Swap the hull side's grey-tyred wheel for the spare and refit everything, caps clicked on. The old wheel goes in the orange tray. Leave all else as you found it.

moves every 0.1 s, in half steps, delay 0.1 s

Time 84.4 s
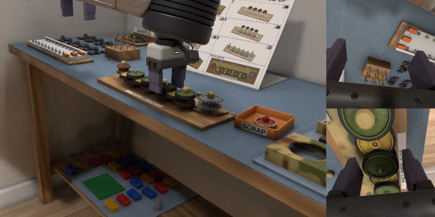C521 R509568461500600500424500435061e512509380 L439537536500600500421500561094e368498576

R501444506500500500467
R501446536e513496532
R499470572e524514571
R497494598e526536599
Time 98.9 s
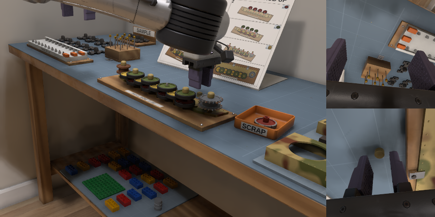C521 R533572481500600500424500435028e517518401 L439537536500600500421500561094e368499576

R500502500
R500504500
R500520500
R500534500
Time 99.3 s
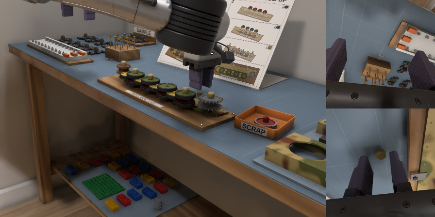C521 R533572481500600501424500435028e517518401 L439537536500600500421500561094e368499576

R500534500
R500522500
hold
hold
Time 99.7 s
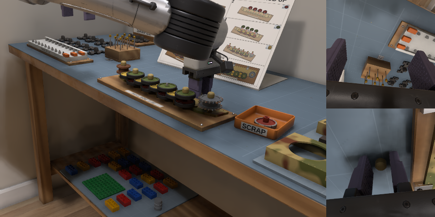C521 R533579481500600500424500435028e516520402 L439537536500600500421500561094e368499576

hold
R500500500498500499480
hold
hold
hold
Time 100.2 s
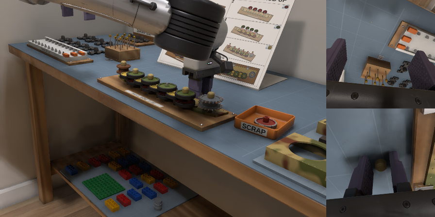C521 R533578481500600500424500435023e516520402 L439537536500600500421500561094e368499576

hold
hold
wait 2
R489474492
R477446480
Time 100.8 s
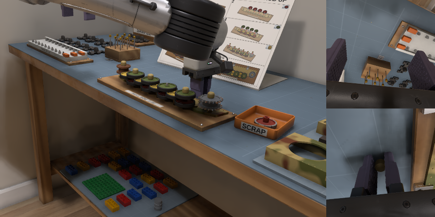C521 R533578481500600500424500435015e516520402 L439537536500600500421500561094e368499576

R460430463
R441434446
R426448435
R422464431
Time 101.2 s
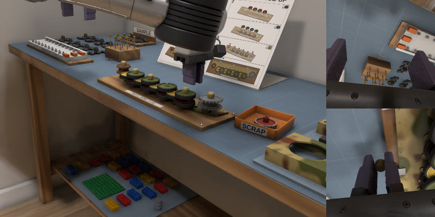C521 R525566474501600500424501435015e516514393 L439537537500600500421500561094e368499576

R432484441
R448498456
R471504476
hold
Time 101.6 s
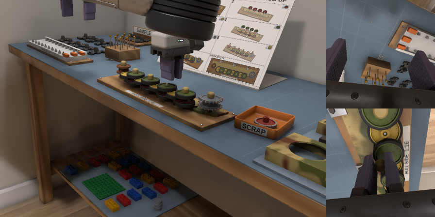C521 R510562461501600500424501435015e512508380 L439537536500600500421500561094e368499576

hold
hold
R500508500
R500514500
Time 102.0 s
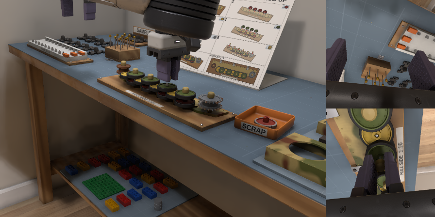C521 R510562461501600500424500435015e512508380 L439537537500600500421500561094e368499576

R500516500
R500514500
R500514500
R500514500
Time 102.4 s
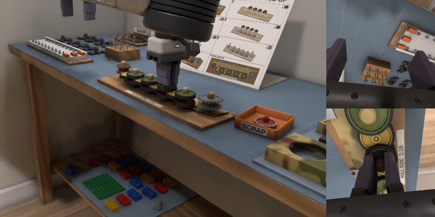C521 R510565461500600500424500435015e512509380 L439537536500600500421500561094e368499576

hold
hold
R500504500
R500498500
hold
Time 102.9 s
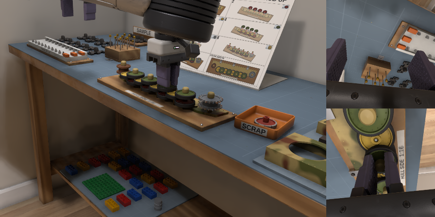C521 R510565461501600500424500435015e512509380 L439537536500600500421500561094e368499576

R500496500
hold
hold
R500496500502500501513
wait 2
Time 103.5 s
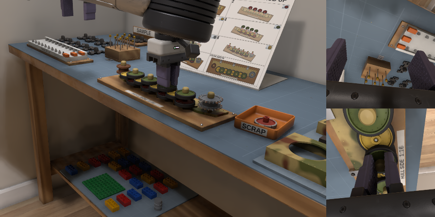C521 R510565461500600500424500435015e512509380 L439537536500600500421500561094e368499576

hold
hold
R501500498
hold
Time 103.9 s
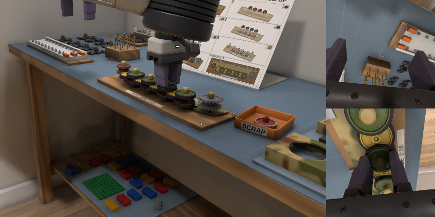C521 R510564461500600500424500435028e512508380 L439537536500600500421500561094e368498576

hold
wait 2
R500478500
R498454499
R496432492
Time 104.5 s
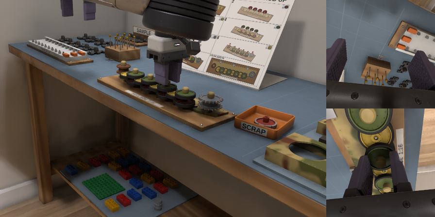C521 R510562461500600500424500435028e512508380 L439537536500600500421500561094e368499576

R492424481
R486424465
R482432451
R480450447
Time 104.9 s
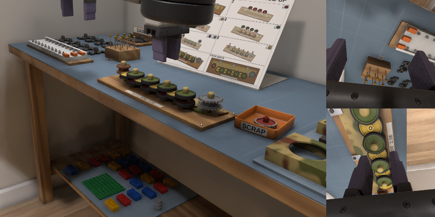C521 R508546456500600501424501435028e510502375 L439537537500600500421500561094e368499576

R481466456
R488484476
R496494492
hold
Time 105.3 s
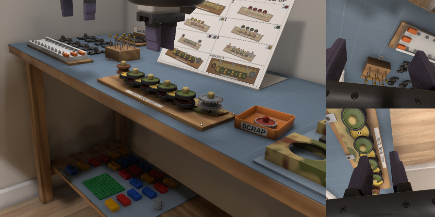C521 R504540448500600501424501435028e506496366 L439537536500600500421500561094e368499576

hold
hold
hold
hold
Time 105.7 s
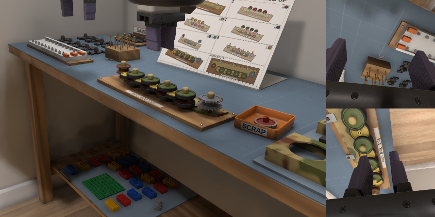C521 R504540448500600500424500435028e505496366 L439537536500600500421500561094e368499576

hold
hold
hold
hold
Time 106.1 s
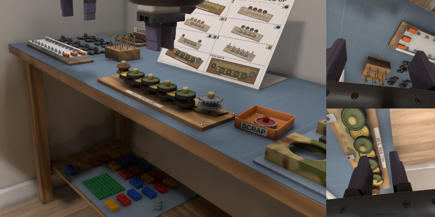C521 R504540448500600500424500435028e505496366 L439537536500600500421500561094e368499576

done
